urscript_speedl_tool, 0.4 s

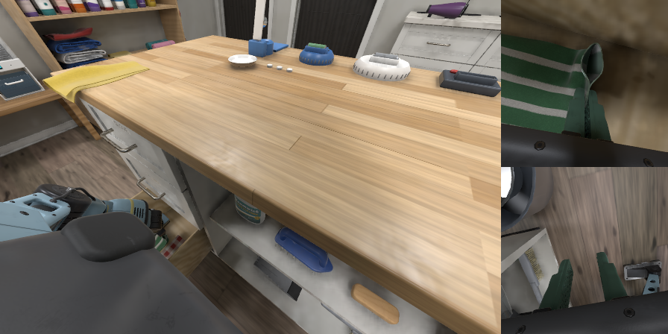R 393 535 -319, 1 100 -1, -57 0 -82, 31. L -443 820 364, -32 92 22, 57 -1 82, 3. Base. Head 35 46. Camera 1009, 0 72 69, 100 0 0

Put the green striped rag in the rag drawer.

speedl(in_tool([0.000, 0.000, 0.000, 0.00, 0.00, 0.00]), a=5) # right
rq_move(182) # right
speedl(in_tool([-0.011, 0.033, 0.025, -0.07, -0.01, -0.02]), a=5) # left
rq_move(250) # left
set_base([0.000, 0.000, 0.000])
set_head([0.00, 0.00])
